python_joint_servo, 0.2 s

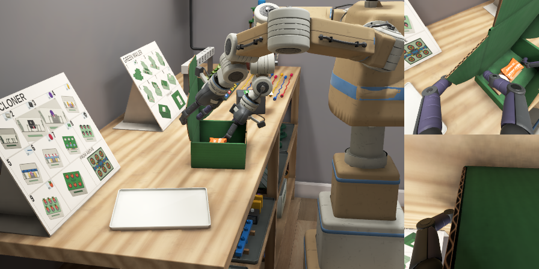R joints 96 3 -126 101 -57 -34 95, 456 -110 809, 54 1 -84, -3 100 -1, 4, tips 0 -16 130, 0 5 129. L joints 110 41 -118 109 -31 -12 -152, 516 156 961, 53 -44 -73, -61 -79 4, 43, tips 0 31 146, 0 -30 146. Torso joints 475. Base. Camera 276 1747 1409, 13 -95 -29, -99 -13 0
right.servo_j([1.681, 0.049, -2.203, 1.755, -0.988, -0.600, 1.657])
right.gripper.move(0.004)
right.move_thumb(0.000, -0.016, 0.130)
right.move_index(0.000, 0.005, 0.129)
left.servo_j([1.921, 0.710, -2.068, 1.903, -0.547, -0.205, -2.653])
left.gripper.move(0.043)
left.move_thumb(0.000, 0.031, 0.146)
left.move_index(0.000, -0.030, 0.146)
torso.move(0.475)
base.move(0.000, 0.000, 0.000)

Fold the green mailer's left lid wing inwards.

right.servo_j([1.654, 0.057, -2.192, 1.745, -0.991, -0.624, 1.639])
right.gripper.move(0.000)
right.move_thumb(0.000, 0.001, 0.119)
right.move_index(0.000, -0.018, 0.112)
left.servo_j([1.925, 0.626, -2.017, 1.961, -0.698, -0.388, -2.193])
left.gripper.move(0.044)
